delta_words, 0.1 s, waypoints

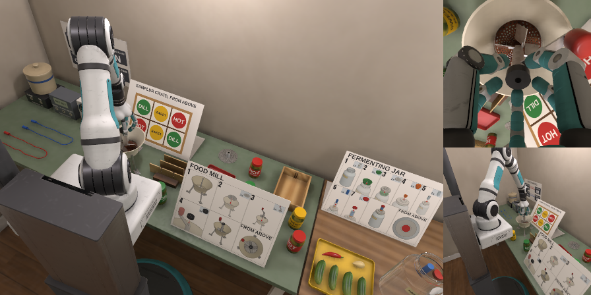R -353 932 995, 0 100 0, 68 0 73, 42, tips 0 -29 146, 28 -9 146, 17 24 146, -17 24 146, -28 -9 146. Base. Camera 1924, 7 71 70, 100 -10 0

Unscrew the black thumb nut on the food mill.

R right 0 cw 26 open 1t500499500i500500500m501500500r499500500l500500500 B500500500
